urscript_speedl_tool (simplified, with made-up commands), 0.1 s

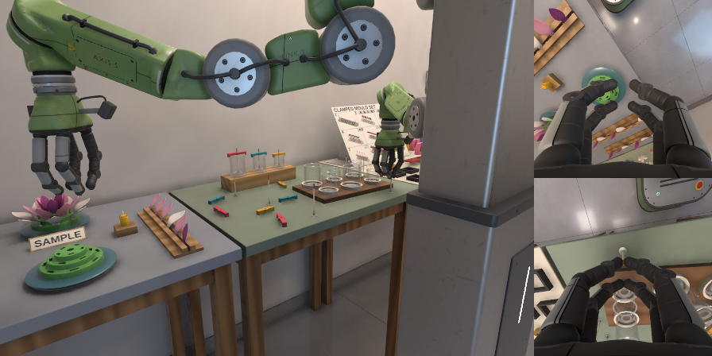R 399 283 1069, 0 100 -1, -90 0 -44, 0, tips 18 -7 147, 18 9 147, -18 8 146, -18 -6 146. L -336 143 537, 0 100 0, -5 0 -100, 16, tips 18 16 146, 18 -16 146, -18 -16 146, -18 16 146. Base. Camera 1149, -1 26 97, 100 4 0

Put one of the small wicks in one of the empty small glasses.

right: speedl(in_tool([-0.030, -0.004, -0.152, -0.05, 0.01, 0.40]), a=5)
right: rq_move(255)
right: set_thumb([0.000, 0.000, 0.000])
right: set_index([0.000, 0.000, 0.000])
right: set_middle([0.000, 0.000, 0.000])
right: set_ring([0.000, 0.000, 0.000])
left: speedl(in_tool([0.000, 0.000, 0.000, 0.00, 0.00, 0.00]), a=5)
left: rq_move(223)
left: set_thumb([0.000, 0.000, 0.000])
left: set_index([0.000, 0.000, 0.000])
left: set_middle([0.000, 0.000, 0.000])
left: set_ring([0.000, 0.000, 0.000])
set_base([0.000, 0.000, 0.00])
